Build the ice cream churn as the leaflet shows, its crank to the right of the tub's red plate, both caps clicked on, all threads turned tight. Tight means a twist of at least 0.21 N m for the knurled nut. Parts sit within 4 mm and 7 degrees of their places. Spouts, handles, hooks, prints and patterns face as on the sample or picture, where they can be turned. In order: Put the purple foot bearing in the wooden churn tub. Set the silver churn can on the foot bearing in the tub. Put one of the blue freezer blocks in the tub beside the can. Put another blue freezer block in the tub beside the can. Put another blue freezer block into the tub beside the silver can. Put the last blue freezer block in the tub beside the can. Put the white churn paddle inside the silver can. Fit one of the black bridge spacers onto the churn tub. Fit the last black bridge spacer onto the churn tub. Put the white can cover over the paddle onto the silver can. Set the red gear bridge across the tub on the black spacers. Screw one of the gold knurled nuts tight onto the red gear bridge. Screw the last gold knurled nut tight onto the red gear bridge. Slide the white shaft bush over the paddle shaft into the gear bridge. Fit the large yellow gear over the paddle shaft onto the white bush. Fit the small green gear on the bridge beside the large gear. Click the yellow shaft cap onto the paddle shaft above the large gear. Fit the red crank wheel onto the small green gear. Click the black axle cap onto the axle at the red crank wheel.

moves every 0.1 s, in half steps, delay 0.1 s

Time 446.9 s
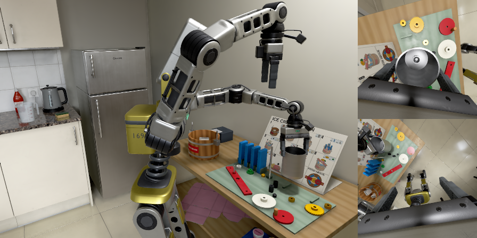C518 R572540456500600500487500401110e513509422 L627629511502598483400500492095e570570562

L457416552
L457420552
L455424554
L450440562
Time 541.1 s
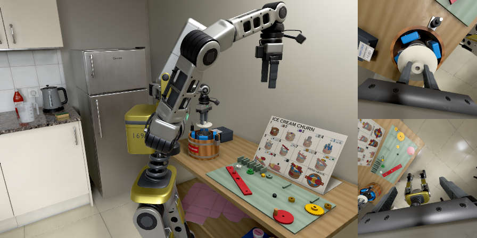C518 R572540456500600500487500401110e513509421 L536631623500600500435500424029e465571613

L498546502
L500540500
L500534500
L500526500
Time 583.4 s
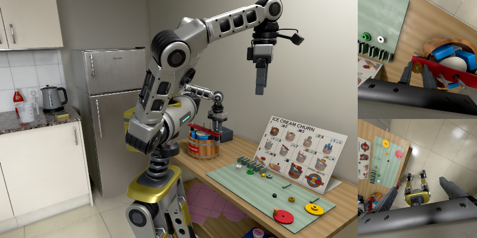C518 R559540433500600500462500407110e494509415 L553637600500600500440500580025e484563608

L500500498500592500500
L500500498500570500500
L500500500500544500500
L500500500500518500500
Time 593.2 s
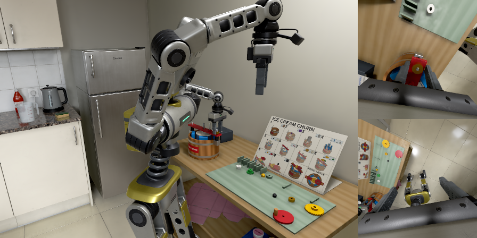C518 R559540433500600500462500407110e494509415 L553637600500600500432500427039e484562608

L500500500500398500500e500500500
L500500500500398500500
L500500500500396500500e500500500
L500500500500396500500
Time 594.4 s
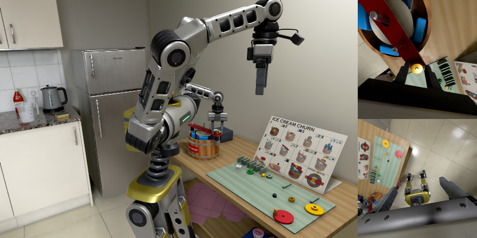C518 R559540433500600500462500407110e494509415 L553637600500600500600500492039e485560608

hold
hold
L500500500500500500494
hold
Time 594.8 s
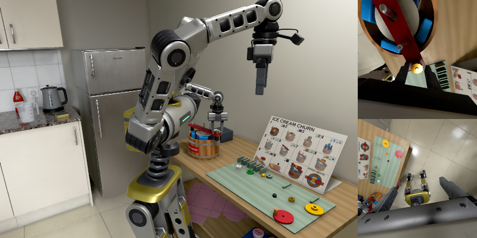C518 R559540433500600500462500407110e494509415 L553637599500600500600500501039e485560608

hold
L500500500500502500494
hold
L500500502500500500494
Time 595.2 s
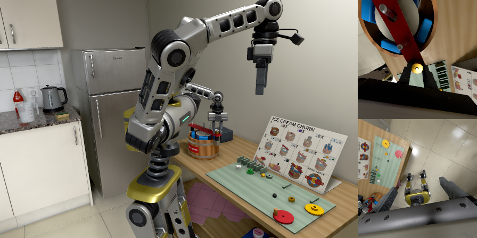C518 R559540433500600500462500407110e494509415 L553637599500600500600500500027e485560608

hold
hold
L502500500500502500500
L502500500500520500494
L502500502500544500500
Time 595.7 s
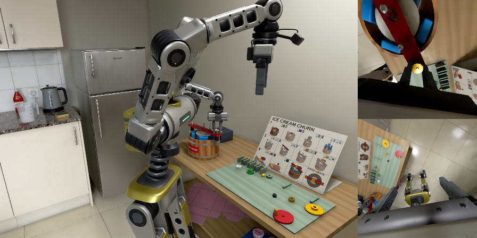C518 R559540433500600500462500407110e494509415 L553637599500600500600500500025e485560608

L502500502500570500500e500504500
L502500502500588500500
L502500500500596500500e498508502
L502500500500600500500
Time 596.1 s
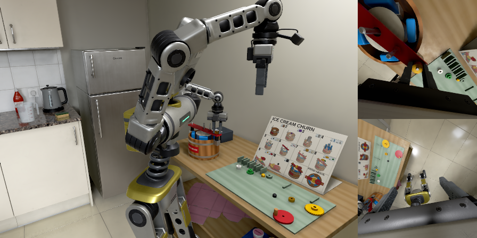C518 R559540432500600500462500407110e494509415 L553637599500600500588500453025e485560607

L502500500500600500500e498508502
L502500500500600500500
L502500500500600500500
L502500500500598500500e502502500
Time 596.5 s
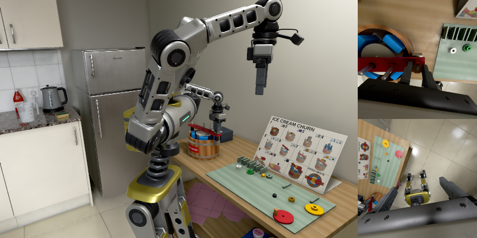C518 R559540433500600500462500407110e494509415 L553637600500600500532500405025e484561608

L502500500500598500500
L502500500500598500500e498510502
L502500500500600500500
L502500500500600500500
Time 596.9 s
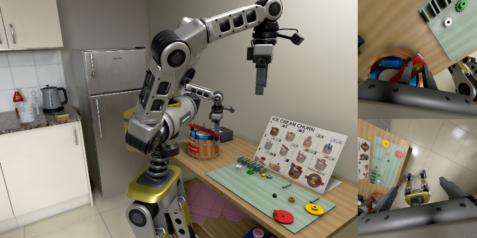C518 R559540433500600500462500407110e494509415 L553637600500600500458500409025e484562608

L502500498500598500500e502502500
L502500498500598500500
L502500498500598500500e496506502
L502500498500598500500
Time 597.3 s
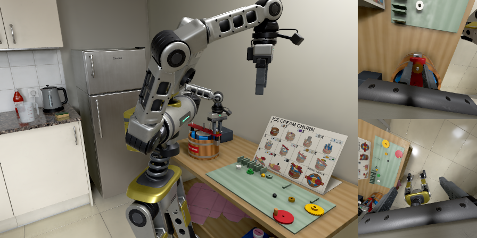C518 R559540433500600500462500407110e494509415 L553637600500600500407500463025e484562608

L502500498500600500500e502502500
L502500498500600500500
L502500498500598500500e496506502
L500500498500598500500
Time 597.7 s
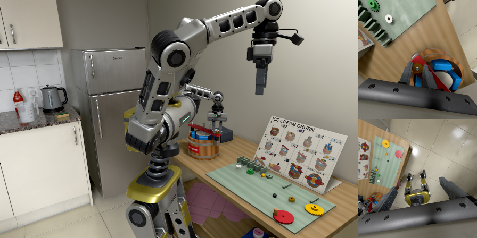C518 R559540433500600500462500407110e494509415 L553637600500600500407500536025e484563608

L500500498500598500500e500504500
L500500498500596500500
L500500500500578500500
L500500500500558500500
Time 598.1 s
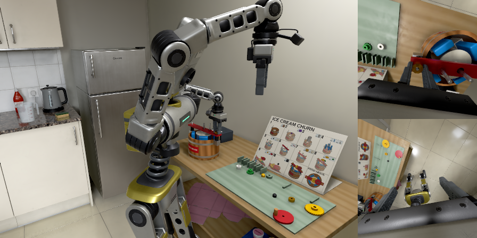C518 R559540433500600500462500407110e494509415 L553637600500600500455500589026e484563608

L500500500500534500500
hold
hold
L500500500500502500513
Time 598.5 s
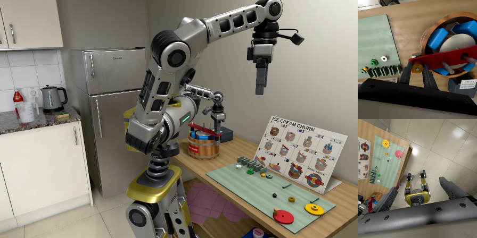C518 R559540433500600500462500407110e494509415 L553637600500600500481500598027e484563608

Le498510502
hold
hold
L500498500
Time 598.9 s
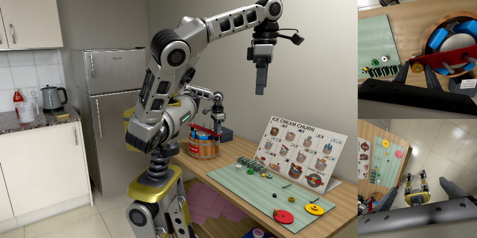C518 R559540433500600500462500407110e494508415 L553637600500600500481500598040e484564608

L500488500
L500478498
L505466490500498500500
L514460477500494500500
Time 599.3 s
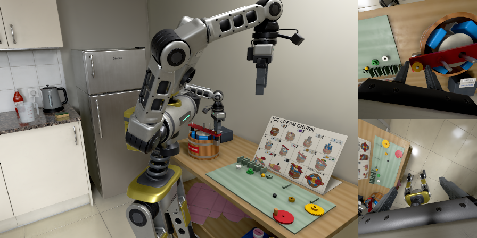C518 R559540433500600500462500407110e494508415 L553634599500600500482500598040e483563608

L528470456500492500500
L538488439500490502500
L547506426500488502500
L552520418500486500500e593516520
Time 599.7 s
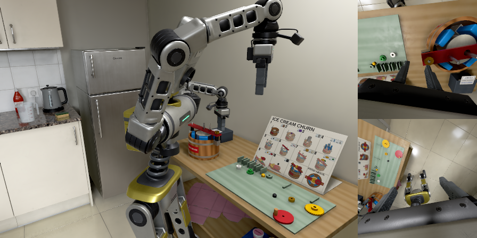C518 R559540433500600500462500407110e494508415 L559628591500600500476500597040e490562610

L554530417498486498500e599524515
L554532415498486498500e610526506
L552532414500486500500e610528502
L552532416500484500500
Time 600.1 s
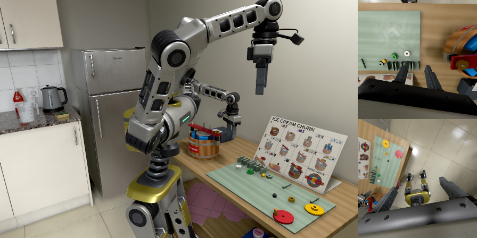C518 R559540433500600500462500407110e494509415 L570634572500600500466500594040e513567613

L554532417500484500500
L554532417500486500500
L552532416498486498500
L552532414498486498500
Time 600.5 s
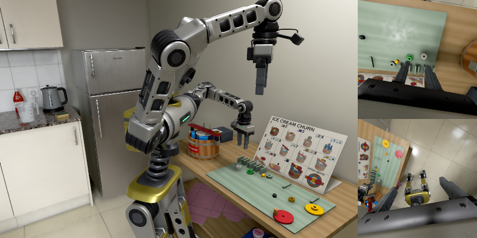C518 R559540433500600500462500407110e494509415 L582641553499600501455499589040e538575609

L552532414500486500500
L554532417500486500500
L554532417500486498500
L552532416500486498500e569528426
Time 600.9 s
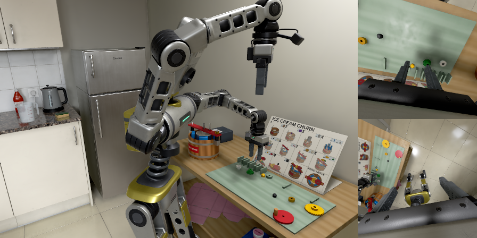C518 R560540433500600500462500407110e494509415 L595649532500600500444499583040e562586592

L552532416498486500500
L554530415498486500500
L552532416500486498500
L552532416500486498500
